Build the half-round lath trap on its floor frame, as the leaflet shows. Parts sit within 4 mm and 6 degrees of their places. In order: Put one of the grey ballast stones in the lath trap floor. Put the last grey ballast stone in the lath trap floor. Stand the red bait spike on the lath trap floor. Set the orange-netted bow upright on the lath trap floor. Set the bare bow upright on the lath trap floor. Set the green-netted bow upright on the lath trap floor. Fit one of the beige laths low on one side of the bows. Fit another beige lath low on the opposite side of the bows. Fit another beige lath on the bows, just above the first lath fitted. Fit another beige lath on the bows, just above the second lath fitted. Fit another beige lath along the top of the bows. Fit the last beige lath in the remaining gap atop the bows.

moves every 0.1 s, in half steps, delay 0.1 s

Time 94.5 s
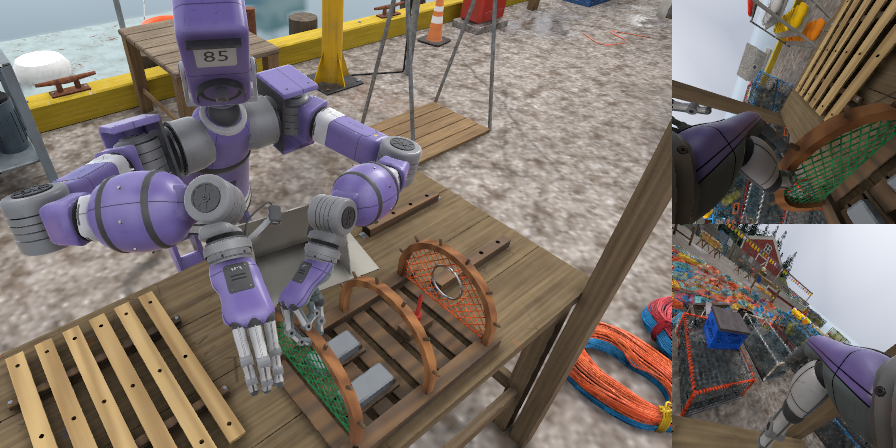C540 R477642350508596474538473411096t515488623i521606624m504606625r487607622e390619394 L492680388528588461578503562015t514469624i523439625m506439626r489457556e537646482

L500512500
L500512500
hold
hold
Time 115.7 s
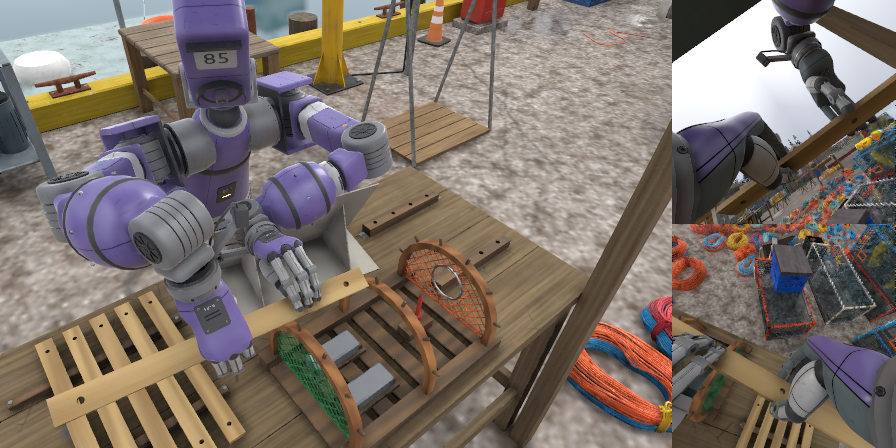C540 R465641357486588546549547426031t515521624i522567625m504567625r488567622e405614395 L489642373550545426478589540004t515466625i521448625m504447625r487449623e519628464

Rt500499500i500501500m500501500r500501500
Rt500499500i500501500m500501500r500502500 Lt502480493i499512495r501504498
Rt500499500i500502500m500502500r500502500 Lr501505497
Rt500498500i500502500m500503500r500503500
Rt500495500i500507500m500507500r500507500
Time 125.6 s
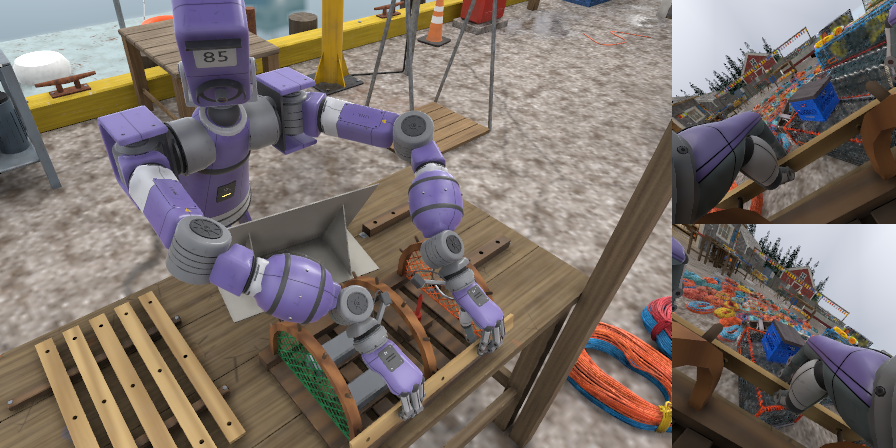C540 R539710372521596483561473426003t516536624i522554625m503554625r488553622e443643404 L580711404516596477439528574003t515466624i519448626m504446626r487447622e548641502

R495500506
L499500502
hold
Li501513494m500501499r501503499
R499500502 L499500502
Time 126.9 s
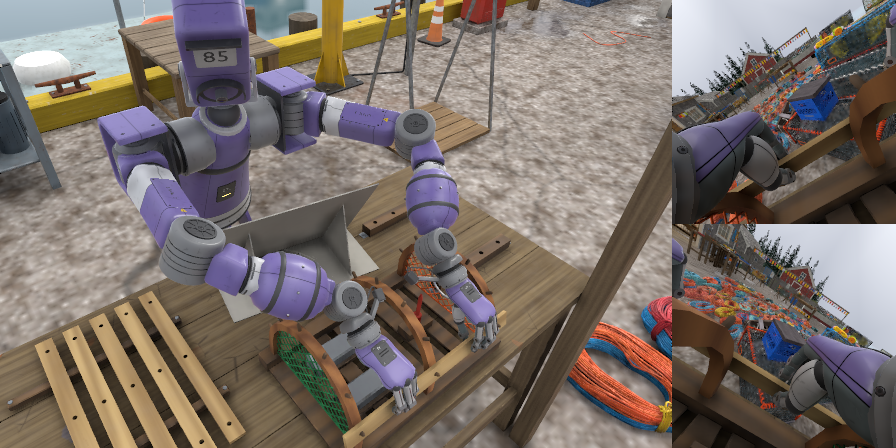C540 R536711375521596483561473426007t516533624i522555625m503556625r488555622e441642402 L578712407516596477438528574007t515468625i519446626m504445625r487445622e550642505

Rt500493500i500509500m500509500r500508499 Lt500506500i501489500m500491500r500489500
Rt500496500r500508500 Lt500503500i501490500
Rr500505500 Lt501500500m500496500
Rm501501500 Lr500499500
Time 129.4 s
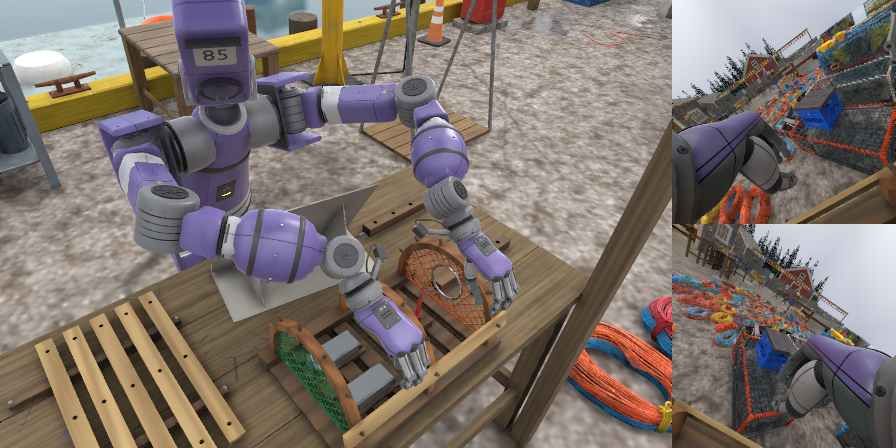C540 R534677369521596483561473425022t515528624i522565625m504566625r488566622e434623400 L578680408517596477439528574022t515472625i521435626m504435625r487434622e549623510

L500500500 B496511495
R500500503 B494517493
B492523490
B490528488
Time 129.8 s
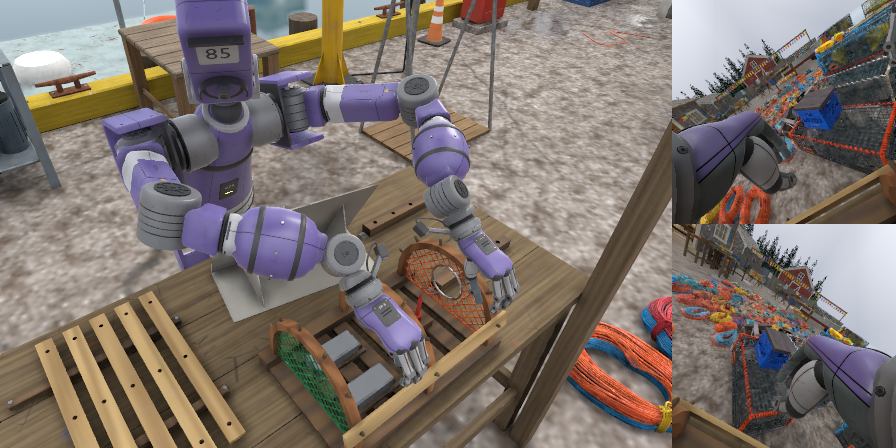C540 R534677371521596483560473425022t515528624i522565625m504566625r488566622e435623404 L579680409516596477440528575022t515472625i521435626m504435625r487434622e551623512

B489532486
B488534485
B488536484
B488537484
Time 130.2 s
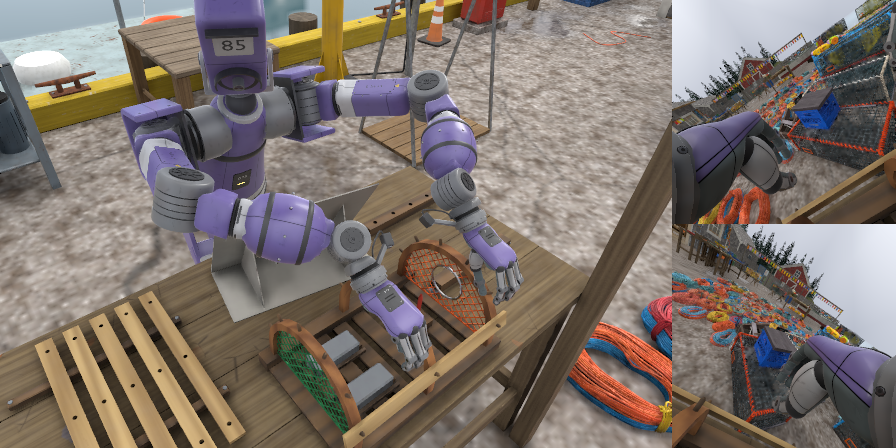C540 R536677377520596482558473423022t515528624i522565625m504566625r488566622e438623415 L582679414516596477442528577022t515472625i521435626m504435625r487434622e558623519

B487538484
B487537484
B488534485
B489532486
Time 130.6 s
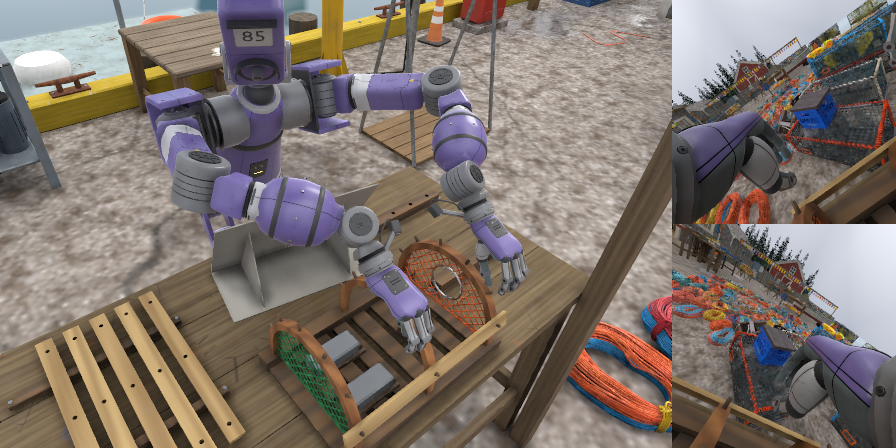C540 R539677387519596481554473420022t515528624i522565625m504566625r488566622e443623428 L587680421514596476446528579022t515472625i521435626m504435625r487434622e568623526

B491527488
B492523490
B494518492
B496512495
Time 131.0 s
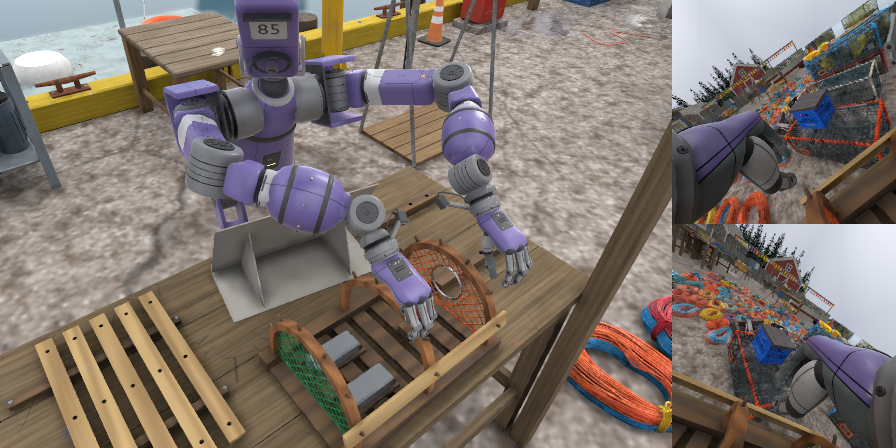C540 R541677394519596480551473418022t515528624i522565625m504566625r488566622e446623438 L590680426513596475449528581022t515472625i521435626m504435625r487434622e575623532

B498506498
hold
hold
hold
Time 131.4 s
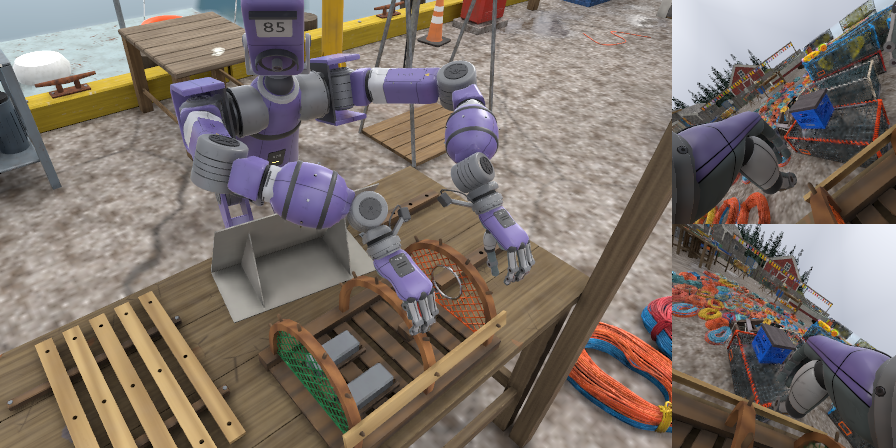C540 R542677396518596480550473418022t515528624i522565625m504566625r488566622e448623441 L591680428513596475450528582022t515472625i521435626m504435625r487434622e577623533

hold
R496482499500504500500t500498500i499501500m500501500r500501500
R486464499501510498500t500493500i499507500m500507500r500507500
R457454493504518498500t500489500i500511500m500511500r500511500
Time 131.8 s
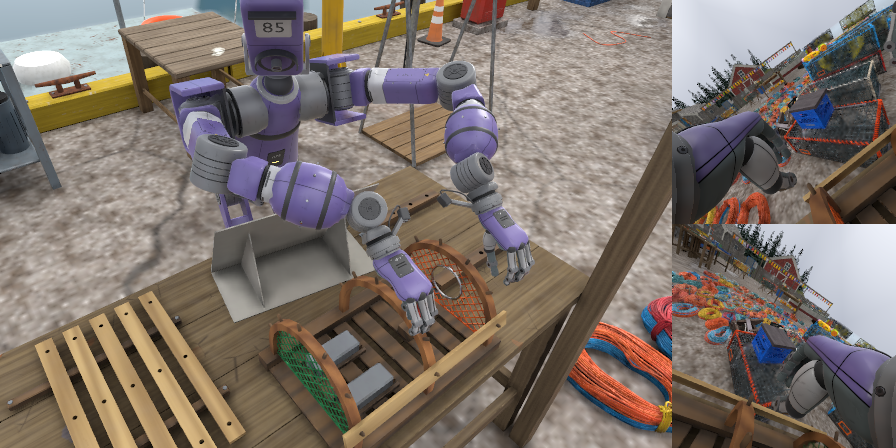C540 R542677395518596480549473417022t515528624i521565625m504566625r488566622e448623441 L591680427513596475450528582022t515472625i521435626m504435625r487434622e577623533

R428460490505526497500
R403476483505528497500i500505500e425472491
R395494484505526497500e419480491
R387506483505526497500e414490492
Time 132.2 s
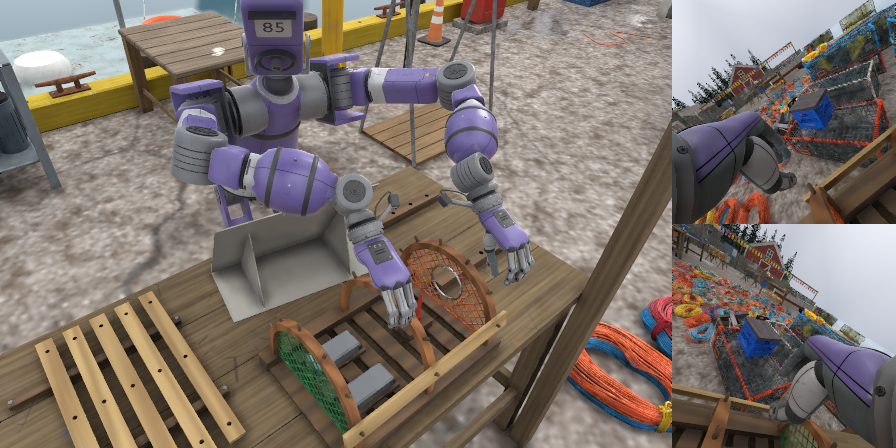C540 R529669394517596480535475410043t515518624i521576625m504576625r488577622e438617440 L591680428513596475450528582022t515472625i521435626m504435625r487434622e577623533

R389514484505524497500e414498495
R389518484504524498500
R387520483504522498500
R389522484505522497500
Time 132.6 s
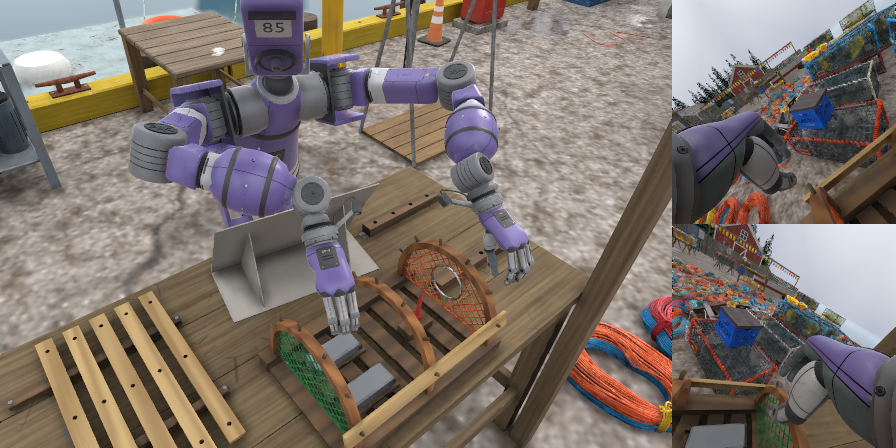C540 R508670391517596480520477405044t515517624i521576625m504577625r488577622e419617438 L591679427513596475450528582022t515472625i521435626m504435625r487434622e577623533

R389522484505522497500e416510511
R392522484504520498500
R393522485504520498500
R390526486506522499500
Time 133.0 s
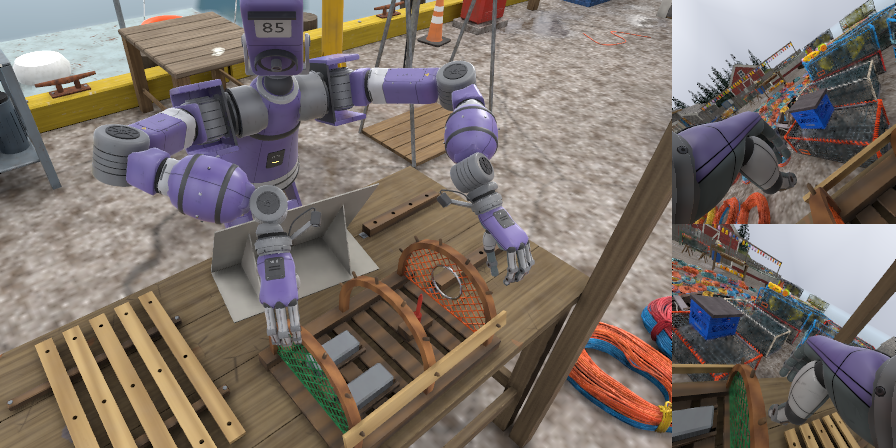C540 R482675387516597480502479402044t515517624i521576625m504577625r488577622e402620440 L591680427513596475450528582022t515472625i521435626m504435625r487434622e577623533

R390526486506522499500e429522524
R392524484504522498500e430522528
R392524484505522497500e434526531
R393526485507522498500e437526533
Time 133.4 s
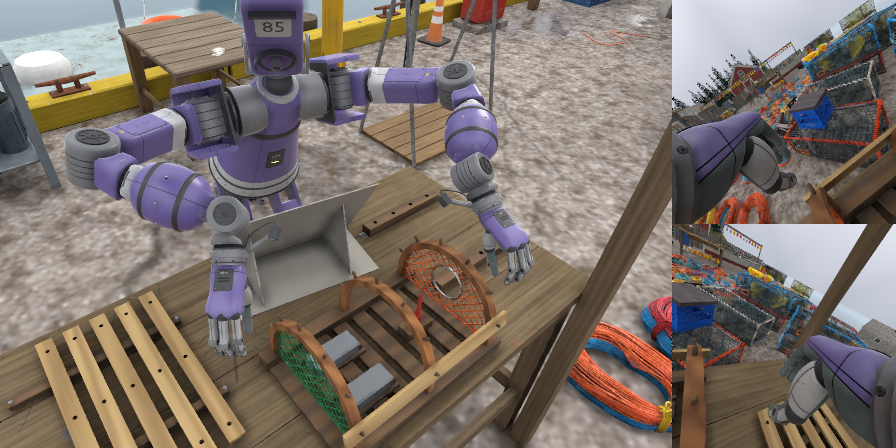C540 R459680384515597481486483402044t515517624i521576625m504577625r488577622e386625446 L591679427513596475450528582022t515472625i521435626m504435625r487434622e577623533

R390526486506522499500e438538535
R393526485506522499500e445536535
R389530484506522499500
R393528485506522499500
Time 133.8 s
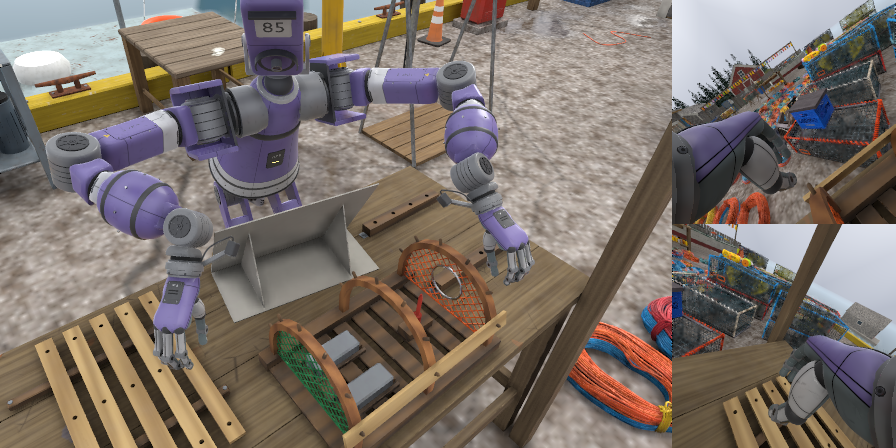C540 R440685382513598483473487405044t515517624i521576625m504577625r488577622e373632453 L591680427513596475450528582022t515472625i521435626m504435625r487434622e577623533

R392532487507524501500
R395532487506524499500
R393534485506524499500
R392536484507526501500
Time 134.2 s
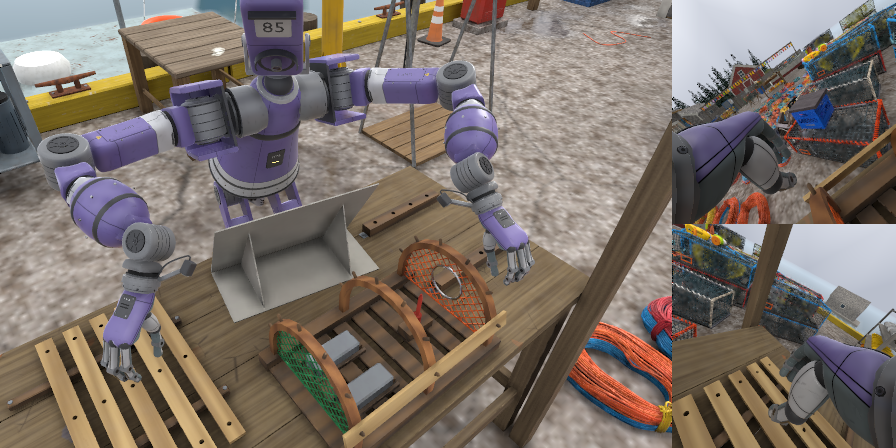C540 R417691379511598485457491410044t515517624i521576625m504577625r488577622e365637460 L591679428513596475450528582022t515472625i521435626m504435625r487434622e577623533

R393540485506526502500
R398546486506528502500
R399552488506528499500
R408562487506530499500
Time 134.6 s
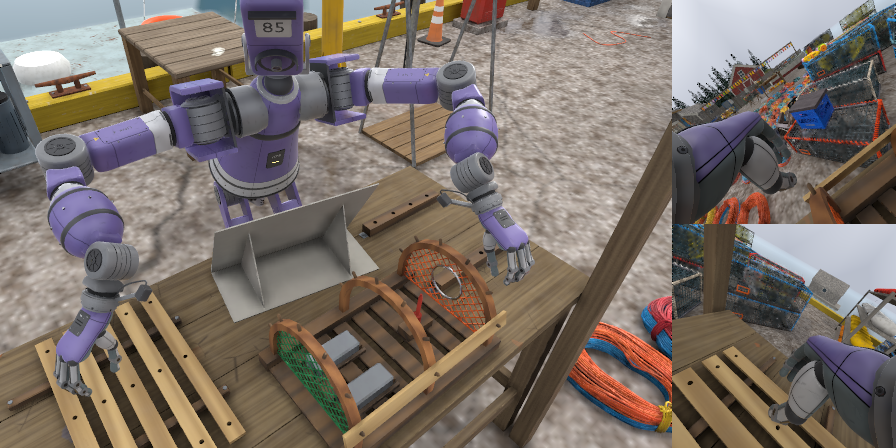C540 R392701376509599488440496420044t515517624i521576625m504577625r488577622e362640464 L591680427513596475450528582022t515472625i521435626m504435625r487434622e577623533

R421572490506528499500
R442582492504526501500
R465582495504520501500
R487568497502512501500
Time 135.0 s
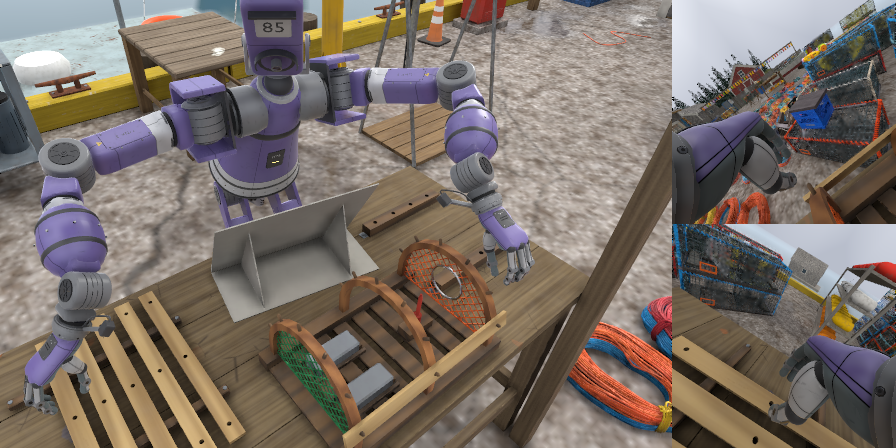C540 R376715374507599491425499434044t515517624i521576625m504577625r488577622e364641461 L591680427513596475450528582022t515472625i521435626m504435625r487434622e577623533

R496550499
R500526500500500500500
hold
R502500501
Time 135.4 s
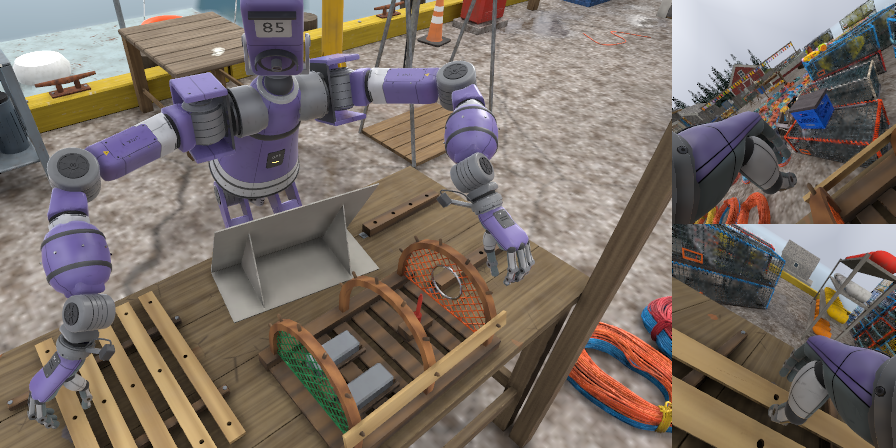C540 R374726373506599492422500438044t515517624i521576625m504577625r488577622e369643457 L591680427513596475450528582022t515472625i521435626m504435625r487434622e577623533

hold
R500500500
R502510501
R500520503t500503500i500497500m500498500r500497500
R500526503t500505500i500495500m500495500r500495500
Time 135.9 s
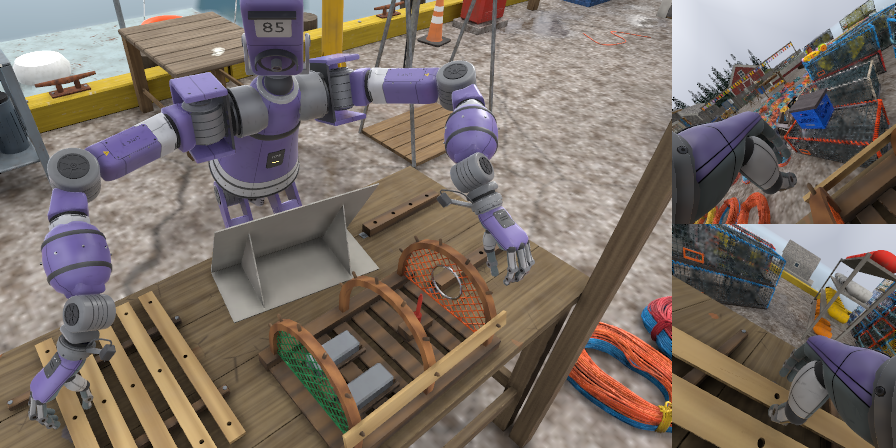C540 R374727373507599492422500438044t515517624i521576625m504577625r488577622e369643457 L591680427513596475450528582022t515472625i521435626m504435625r487434622e577623533

R499526502t500505500i500495500r500495500
R500516500t500504500i500495500m500495500r500495500
Rt500504500i500495500m500495500r500495500
Rt500499500i500499500m500495500r500494500
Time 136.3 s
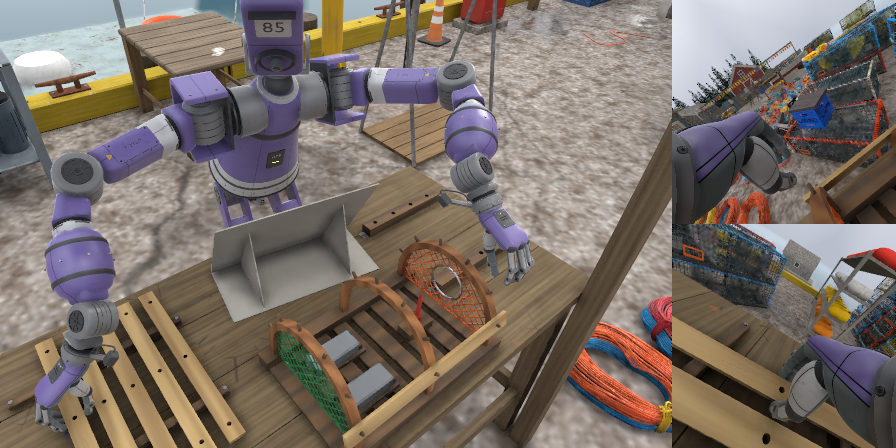C540 R374732374507599492422500438034t515522624i521571625m504572625r488572622e370645455 L591680427513596475450528582022t515472625i521435626m504435625r487434622e577623533

Rt500503500i500498500m499500500r500499500
R500502500t501511498i500496499m500500499r500498499
Rt502519496i500492498m500498499r500498499
Rt501519496i500491498
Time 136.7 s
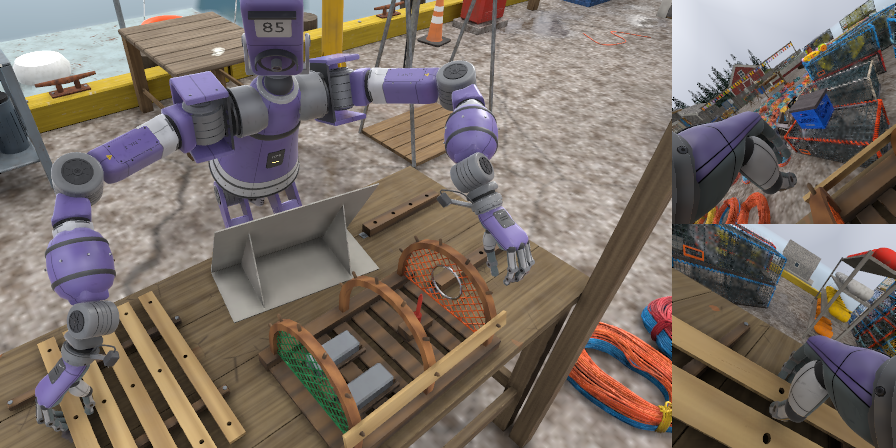C540 R374732374507599492422500438033t515522625i521569626m504570625r487569622e370645455 L591680428513596475450528582022t515472625i521435626m504435625r487434622e577623533

R500500500t501518496i500489498m500495499
hold
Ri499489497
R500498500 Lt500502500i500498500m500498500r500498500
R500484500 L496496499497500497500t500503500i500497500m500497500r500497500
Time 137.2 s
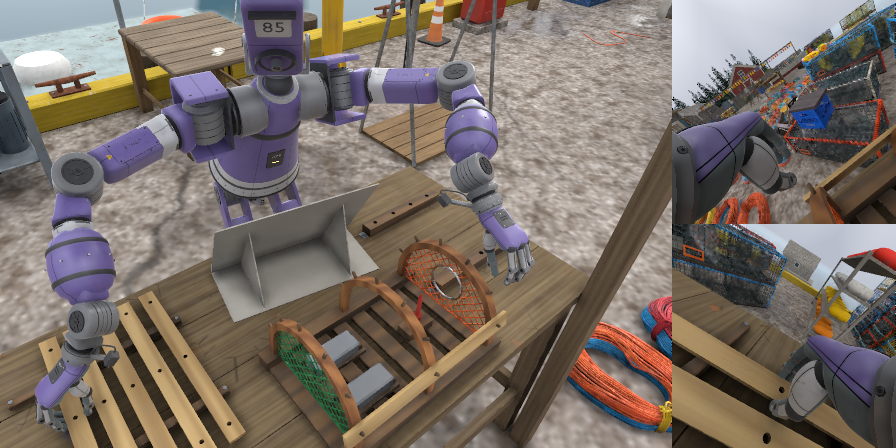C540 R374732374507599492422500438031t515523624i521569626m504569625r487569622e370645455 L591680427513596475450528582022t515472625i521435626m504435625r487434622e577623533

R500466500500498500500 L488492498495500496500
R500448500 L477482497495500493500
R502438501501496498500 L467474496495500491500
R513424500504486498500 L454464493493500489500
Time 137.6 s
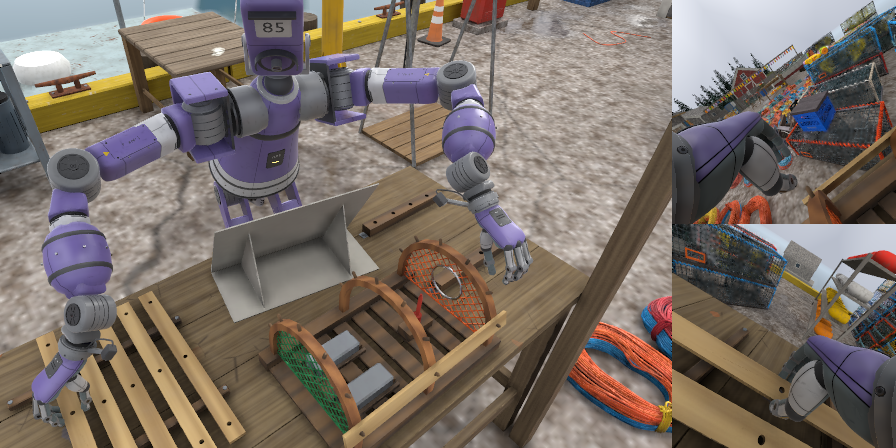C540 R374726374507599492422500437031t515523625i520569625m504569625r487569622e368643458 L589678427516595473450531581028t515475625i521432626m504432625r487431622e577623534

R524414502508476496500 L444460493493498489500
R543408504511470493500t500518495 L438456494496498489500e487474487
R558408508512468492500 L437456495496500489500e484472482
R569418510512466492500 L438456496496500489500e483470483
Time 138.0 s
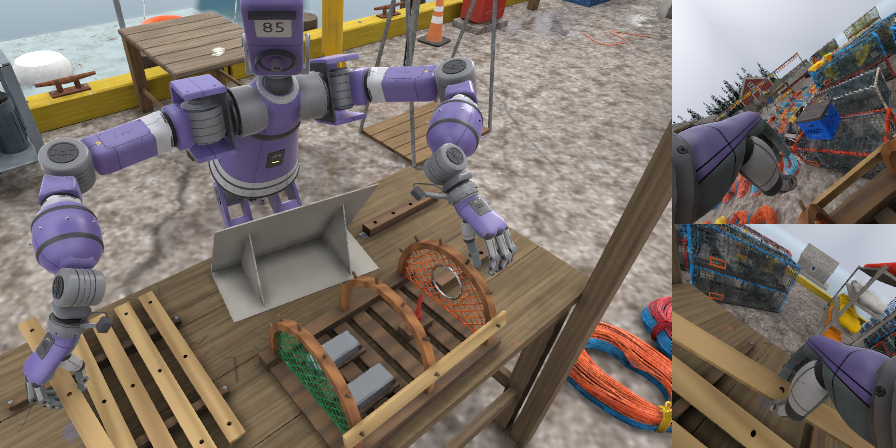C540 R379709375510599498432505427031t515523624i520569625m504569625r487569622e363641462 L578670426523592469453539579028t515475625i521432626m504432625r487431622e575620532

R579424510512466492500 L436458497496500489500e481472479
R585430510509468492500 L436458497495500491500e479472478
R589434511509468492500 L436460497495500491500
R592438513509468492500 L434462498495500491500
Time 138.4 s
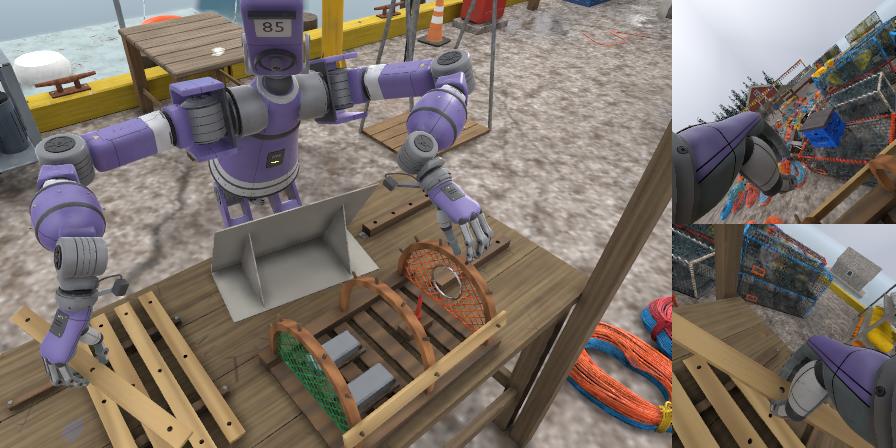C540 R395692377515599508452514414031t515523624i520569625m504569625r487569622e364638462 L565660425530589466456545578028t515475625i521432626m504432625r487431622e572614528

R594444515509468495500t499518496 L435462501493502489500
R597444514509470495500e531472471 L433462503490502490500e489488488
R598444516508472494500 L433462503490502490500e471470479
R597446514507474495500 L433464503490502490500
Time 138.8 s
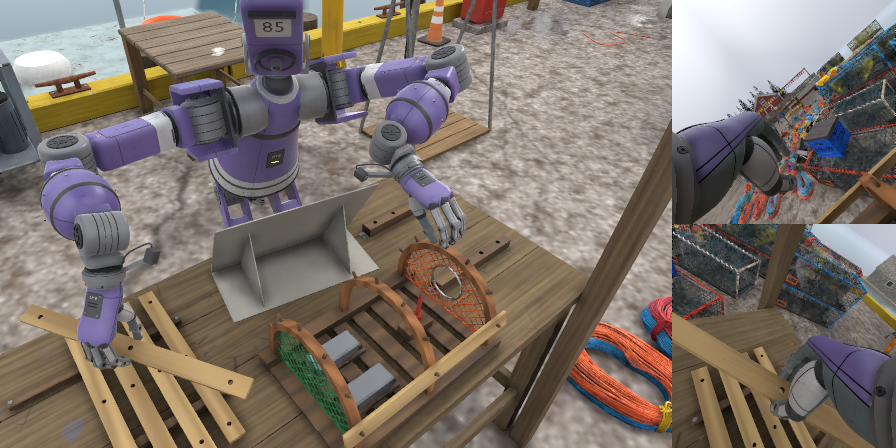C540 R414680380516597518473522406031t515523624i520569625m504569625r487569622e369634457 L552652425536585461460552575028t515475625i521432626m504432625r487431622e567610524

R597450514505472497500 L431464503486502489500
R598452516507472498500 L429468504485502490500
R601452518506474499500 L431468506482502490500
R601452518506476499500e561464470 L431470506480502489500e462480471
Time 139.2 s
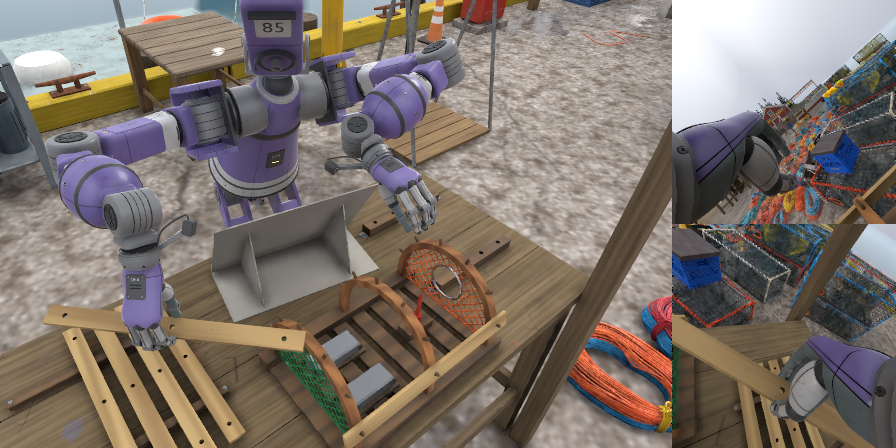C540 R434669384514596525493527404031t514523625i520569625m504569625r487569622e378628450 L538645425542578453465562571028t515475625i521432626m504432625r487431622e561605519

R600452517506476499500 L431474506478502489500e458482469
R600452517504476501500 L437476505476502488500e460488467
R601452518504476501500 L441478503476504488500e461494468
R604454518504476501500 L446484500478504489500e461498468
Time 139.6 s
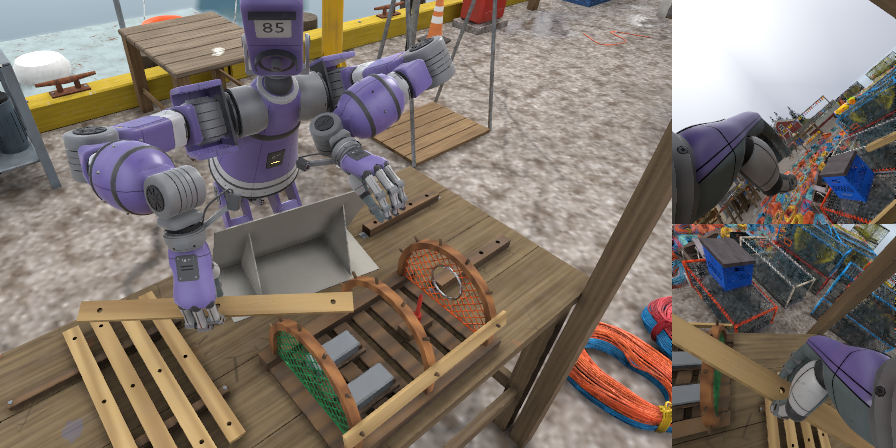C540 R455660388509595531509530405031t514523625i520569625m504569625r487569622e391621444 L524638426547566441472574560028t515475625i521432626m504432625r487431622e553601512

R601456518504478501500 L453490498476502491500e461500468
R600454520504478501500 L458494494476502491500
R600454520506476499500 L468500489478502489500
R594458517506474499500 L481506482482502490500
